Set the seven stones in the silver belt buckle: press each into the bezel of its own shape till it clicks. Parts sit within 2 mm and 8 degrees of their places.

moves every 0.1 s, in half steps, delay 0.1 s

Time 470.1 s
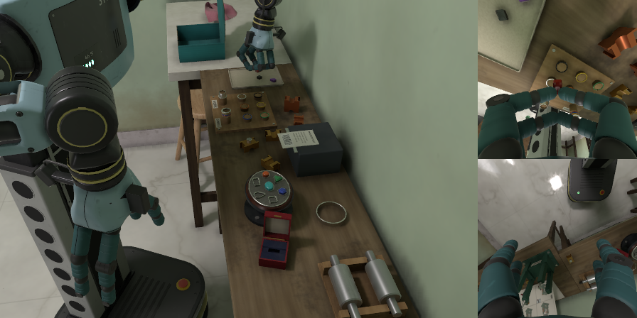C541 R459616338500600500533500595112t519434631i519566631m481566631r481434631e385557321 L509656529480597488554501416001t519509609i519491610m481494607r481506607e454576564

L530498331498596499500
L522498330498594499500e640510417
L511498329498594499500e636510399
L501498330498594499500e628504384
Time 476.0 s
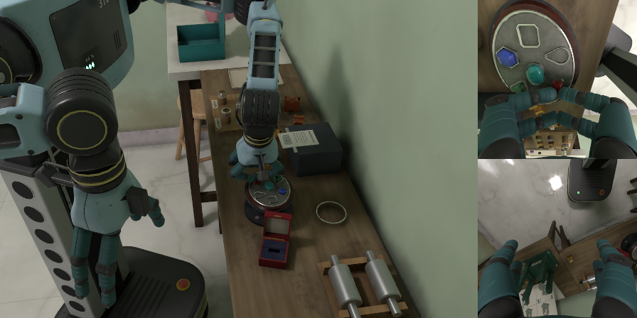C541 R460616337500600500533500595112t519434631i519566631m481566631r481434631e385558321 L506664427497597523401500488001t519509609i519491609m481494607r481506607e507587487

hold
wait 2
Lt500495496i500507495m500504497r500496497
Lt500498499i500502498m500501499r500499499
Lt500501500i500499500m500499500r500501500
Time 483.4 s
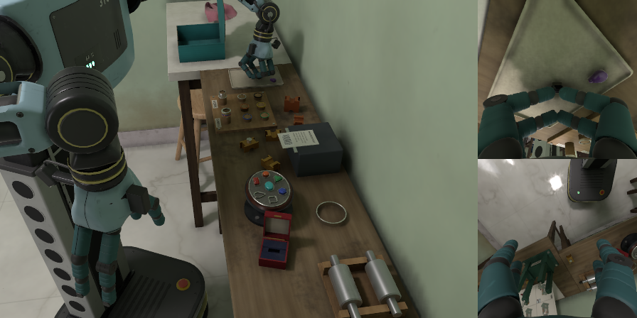C541 R460616338500600500533500595112t519434631i519566631m481566631r481434631e385558321 L510680562483597483570500429004t519509609i519489609m481493609r481507609e460579563

Li500509494
Li500510494
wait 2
L498488499
L498476499
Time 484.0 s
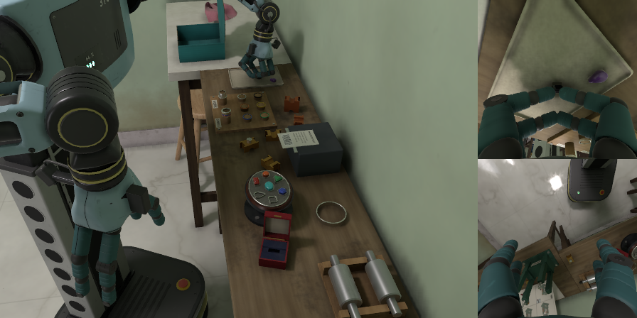C541 R459616338500600500533500595112t519434631i519566631m481566631r481434631e385558321 L510680563483597483570500429004t519509610i519490610m481494607r481506607e460579563

L499452491500496500500
L499428477500492500500
L502402450500484500500e444490511
L505388422500478500500e446494510
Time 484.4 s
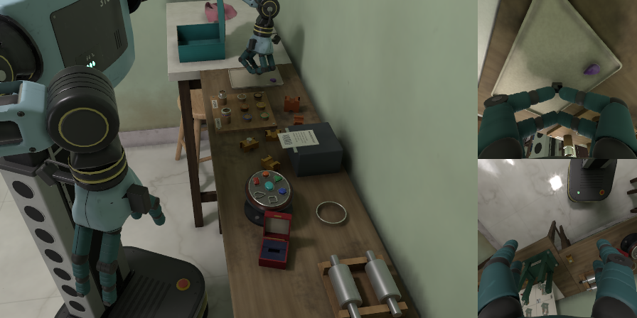C541 R460616338500600500533500595112t519434631i519566631m481566631r481434631e385558321 L510674561483597483571500430004t519509609i519490610m481494607r481506607e456578564

L510402385500472500500e462498507
L514428353499470502500e491500501
L517460331497470501500
L521480320497472501500
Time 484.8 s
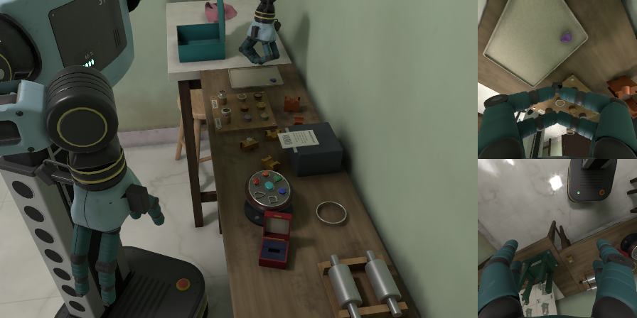C541 R459616338500600500533500595112t519434631i519566631m481566631r481434631e385557321 L512659546486597482580500440004t519509609i519490610m481494607r481506607e449577565

L520492315497472501500
L518498315497472501500
L518500315498470499500
L516500314498472499500
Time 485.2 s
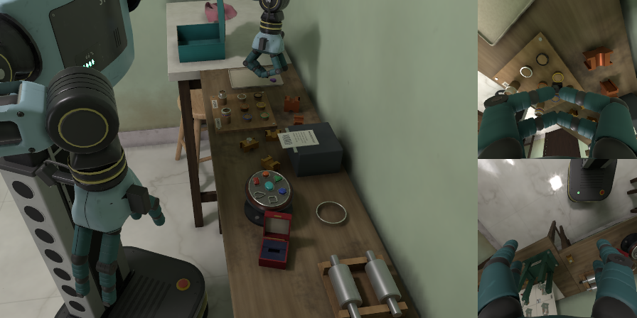C541 R460616338500600500533500595112t519434631i519566631m481566631r481434631e385557321 L515656518488597480588501453004t519509609i519490610m481494607r481506607e458577563

L515498311496472499500
L511498312496472499500
L504498312498470499500e619506419
L498500312498470499500e618504404
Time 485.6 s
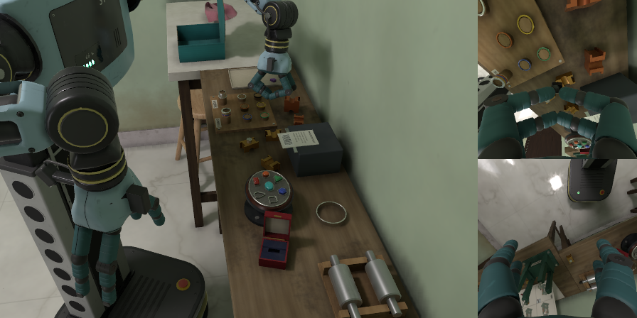C541 R460616338500600500533500595112t519434631i519566631m481566631r481434631e385557321 L519656489492597478594500467004t519509609i519490610m481494607r481506607e475578556

L494500313498470499500i500510492e614502388
L491500314498472499500
L487498313496472499500
L485498312498472499500
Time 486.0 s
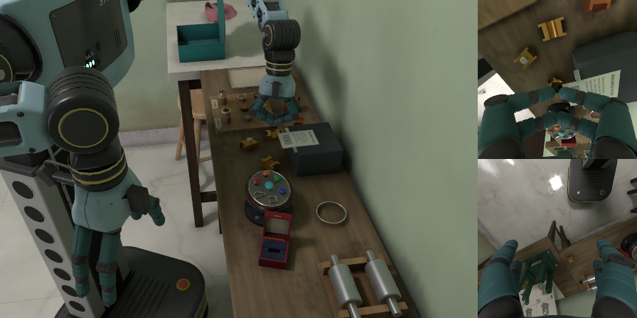C541 R460616337500600500533500595112t519434631i519566631m481566631r481434631e385557321 L519656460496597477598500482004t519509609i519490610m481494607r481506607e494579540

L485498312498470499500
L485500312498470499500e554510335
L485500319496472499500
L486500329496474499500
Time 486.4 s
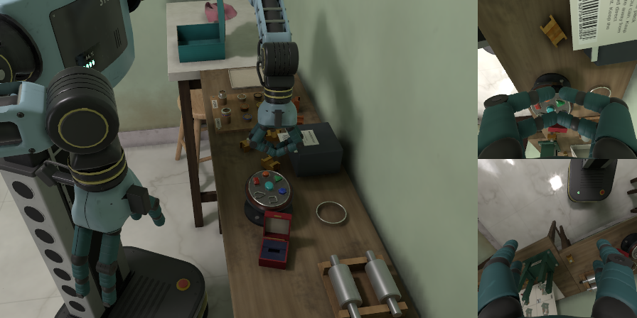C541 R460616337500600500533500595112t519434631i519566631m481566631r481434631e385557321 L518656431499597477600500498004t519509609i519490610m481494607r481506607e506581516

L487506359498478499500
L489516393498482499500
L491526436498488499500
L495532469
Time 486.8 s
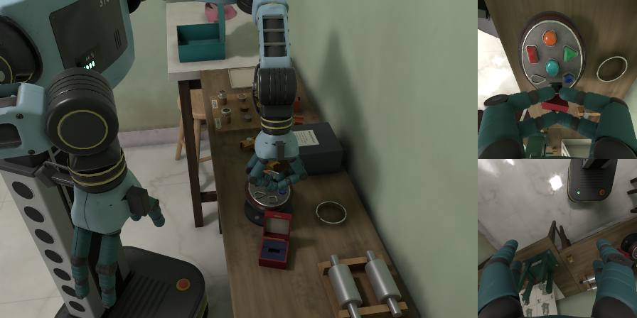C541 R459616337500600500533500595112t519434631i519566631m481566631r481434631e385558321 L516657406502597477599500511004t519509609i519490610m481494607r481506607e508583493

L499524489
hold
hold
L497500501
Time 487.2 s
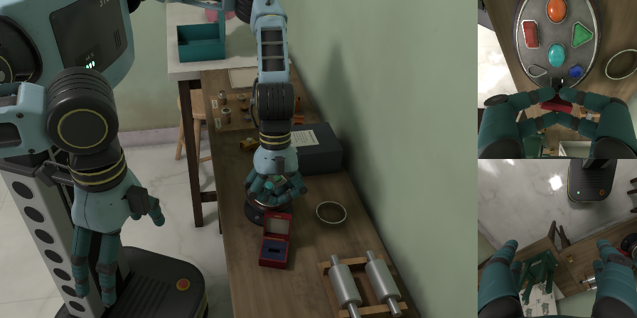C541 R460616337500600500532500595112t519434631i519566631m481566631r481434631e385558321 L516661402503597477599500513004t519509609i519490610m481494607r481506607e507586488

hold
hold
hold
hold
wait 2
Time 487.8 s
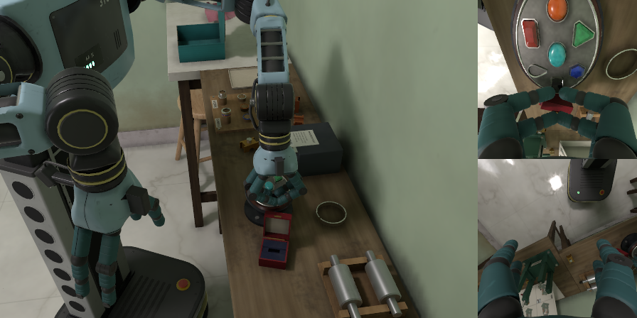C541 R460616337500600500533500595112t519434631i519566631m481566631r481434631e385558321 L516662402503597476599500513004t519509609i519490610m481494607r481506607e507586488

hold
L499500504
L500500506
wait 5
L499500504
L499502504
L499504504t500495497i500511491
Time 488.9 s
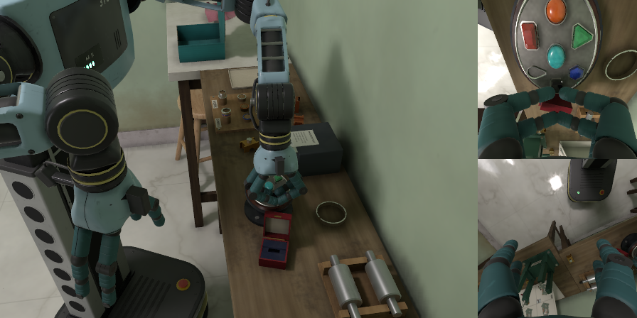C541 R460616337500600500533500595112t519434631i519566631m481566631r481434631e385558321 L516662403503597476599500513004t519509609i519490610m481494607r481506607e507586489

L497506503
L497508503
L497508501
L499508504
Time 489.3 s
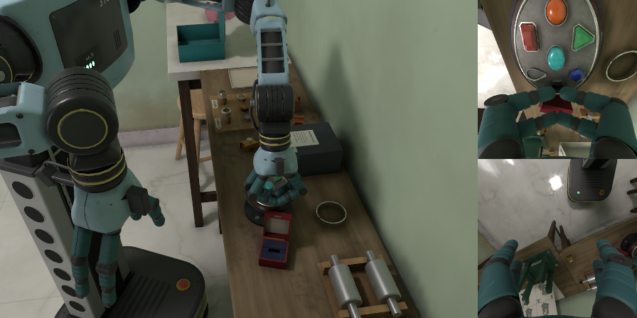C541 R460616337500600500533500595112t519434631i519566631m481566631r481434631e385558321 L516663403503597476599500513004t519510610i519490610m481494607r481506607e507586489

hold
L501504504
hold
hold
L501508504
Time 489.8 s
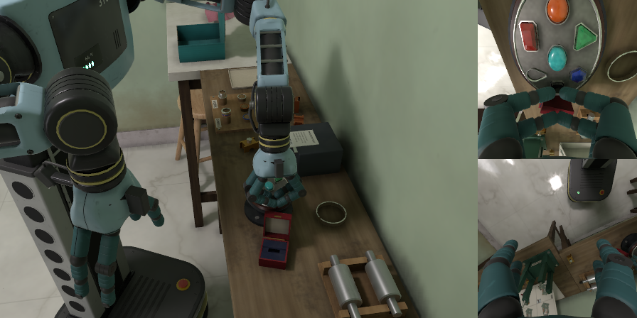C541 R459616337500600500533500595112t519434631i519566631m481566631r481434631e385558321 L516663403503597476599500513004t519510610i519490610m481494607r481506607e507587489

L501512504
L501516504
L501518504
L501522504
L501522504i500510493
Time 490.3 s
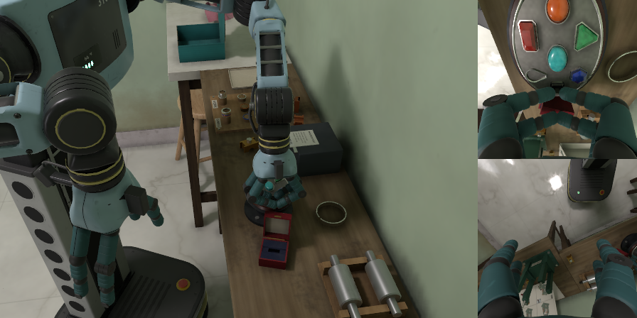C541 R459616337500600500533500595112t519434631i519566631m481566631r481434631e385558321 L516664402503597477599500513004t519510609i519490609m481494607r481506607e507587488

L500524506t500493496i500509495
L500522506
L500514506
L500508506
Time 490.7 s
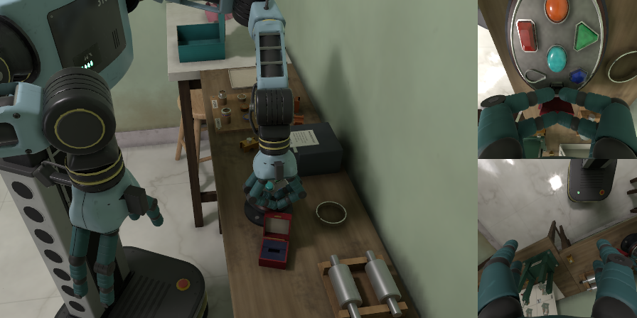C541 R459616337500600500533500595112t519434631i519566631m481566631r481434631e385558321 L516664402503597477599500513004t519509608i519489607m481494607r481506607e507587488

L498500506
L498494506
L498492506
L498490506
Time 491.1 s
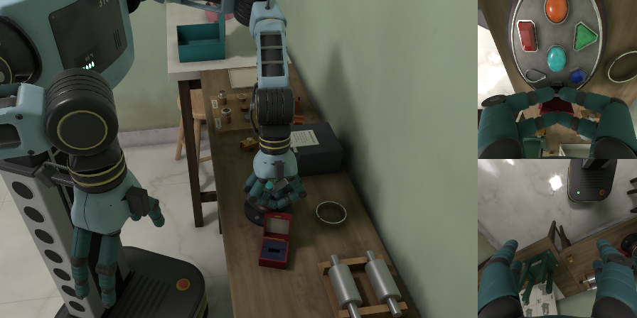C541 R460616337500600500533500595112t519434631i519566631m481566631r481434631e385558321 L516664402503597477599500513004t519509609i519489609m481494607r481506607e507587488

hold
hold
Li500510492
hold
L499494504
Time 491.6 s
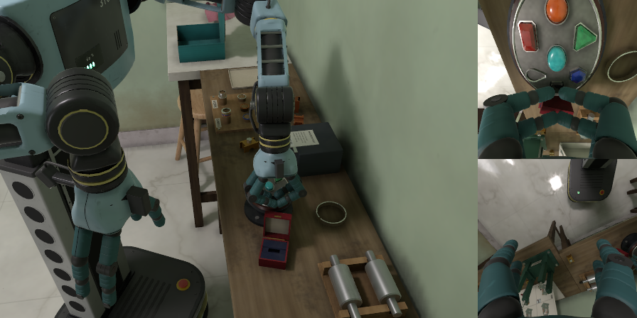C541 R460616337500600500533500595112t519434631i519566631m481566631r481434631e385558321 L516664403503597476599500513004t519509610i519489610m481494607r481506607e507587489

hold
Lt500497497i500505496m500503498r500497498
Lt500501500i500501500m500500499r500500499
Lt500502500i500498500m500498500r500502500
Lt500505500i500495500m500496500r500504500
Lt500507500i500493499m500492500r500508500
Li500496499m500492501r500508501
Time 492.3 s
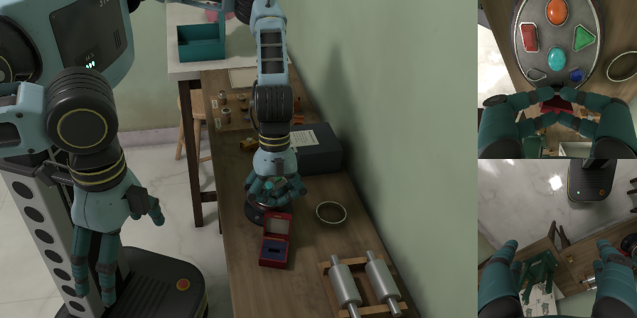C541 R459616337500600500532500595112t519434631i519566631m481566631r481434631e385558321 L516663403503597476599500513007t519511610i519488610m481492607r481508608e507587489

hold
hold
hold
Lm500499501r500501501
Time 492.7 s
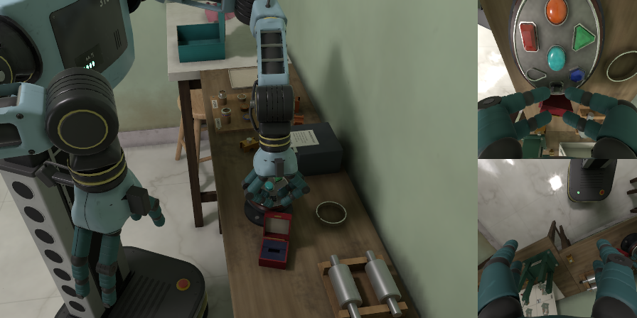C541 R460616337500600500533500595112t519434631i519566631m481566631r481434631e385558321 L516663403503597476599500513017t519517610i519484609m481485608r481515608e507587489

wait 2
L498478506
L498460514t500504500i500495500m500495500r500505500
L501454549498504499500
L504466592498508499500
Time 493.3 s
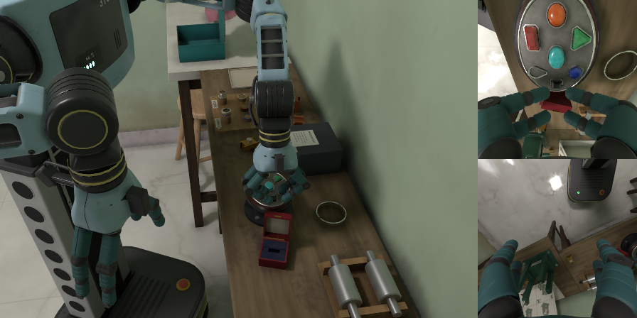C541 R460616337500600500533500595112t519434631i519566631m481566631r481434631e385558321 L516659404503597476599500513020t519518610i519482609m481482609r481518609e507586490

L509482635500510500500e498474630
L510492663500512500500e485474649
L510496676502514501500
L509500678501514503500
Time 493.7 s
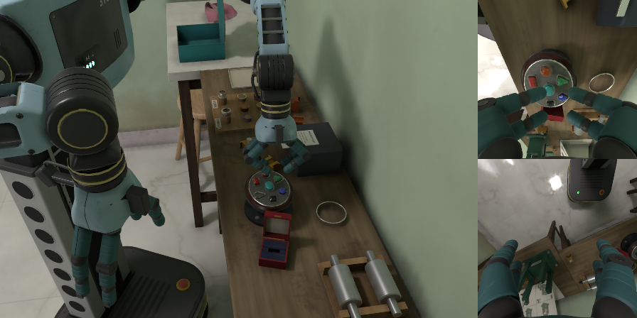C541 R460616337500600500533500595112t519434631i519566631m481566631r481434631e385558321 L517656424503597475600499508025t519520610i519479609m481479609r481521609e507581507

L509500680501514503500
L509500680501514503500
L511500680502514501500
L511500680502514501500
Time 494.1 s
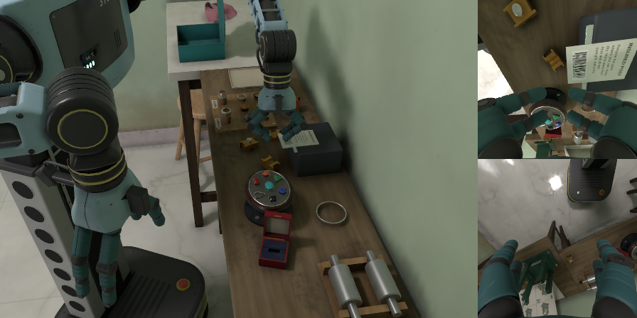C541 R460616337500600500533500595112t519434631i519566631m481566631r481434631e385558321 L519656451500597475600500500025t519521610i519479609m481479609r481521609e499580532

L509502680502514501500
L508502681502514501500
L506502681502514501500
L506500681502512501500
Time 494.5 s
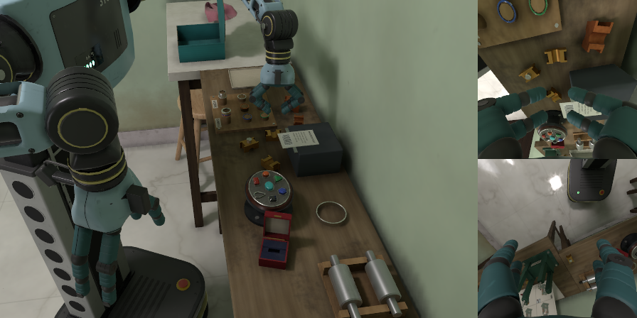C541 R460616338500600500533500595112t519434631i519566631m481566631r481434631e385558321 L521656479499597475600500493025t519521610i519479609m481479609r481521609e482579551

L504500680502512501500
L504500680502514501500
L504500680502514501500
L504500680502514501500
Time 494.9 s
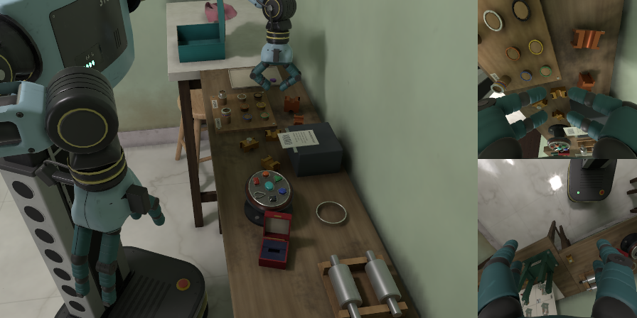C541 R459616338500600500533500595112t519434631i519566631m481566631r481434631e385558321 L522656507497597475599500486025t519521610i519479609m481479609r481521609e466578561

Re500498500 L504502682502514501500e446500516
L505506678502514501500e463504509
L504530668500514500500
L503556652502514501500
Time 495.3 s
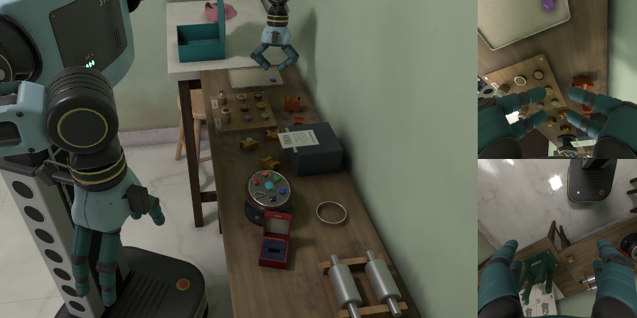C541 R460616338500600500533500595112t519434631i519566631m481566631r481434631e385558321 L523657535494597476598500478025t519521610i519479609m481479609r481521609e456577564

L501578618503512499500
L502586585503510499500
L498576550
L497560528503504499500
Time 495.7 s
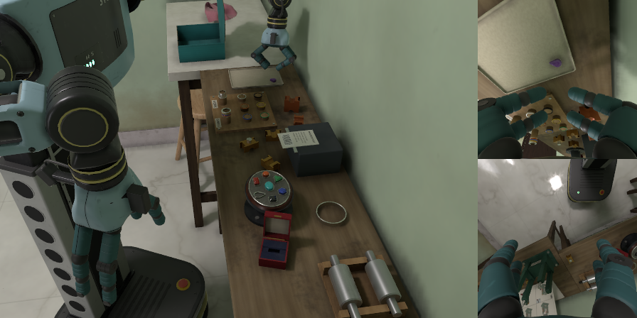C541 R460616338500600500533500595112t519434631i519566631m481566631r481434631e385558321 L524668554493597475596500472025t519521610i519479609m481479609r481521609e460578563

L498536514
hold
hold
hold
